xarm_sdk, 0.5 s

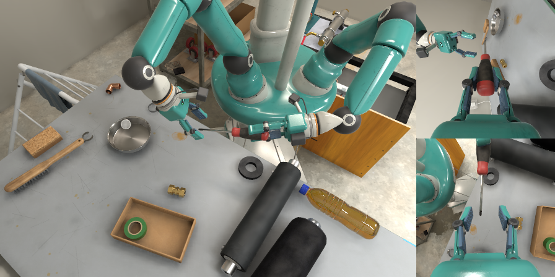R 379 -383 210, 5 54 -84, 95 -29 -13, 54. L 423 -236 198, -17 -95 -26, -4 27 -96, 29. Camera 846 -436 814, -57 9 -82, 16 99 0
right.set_servo_cartesian([379.4, -383.4, 210.3, -170.9, -31.8, 68.1])
right.set_gripper_position(481)
left.set_servo_cartesian([422.6, -235.5, 198.5, -105.2, -4.7, 171.2])
left.set_gripper_position(254)

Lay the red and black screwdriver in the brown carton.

right.set_servo_cartesian([401.8, -313.0, 247.5, -166.8, -42.1, 58.5])
left.set_servo_cartesian([422.7, -235.5, 198.7, -105.1, -4.7, 171.2])
left.set_gripper_position(3)
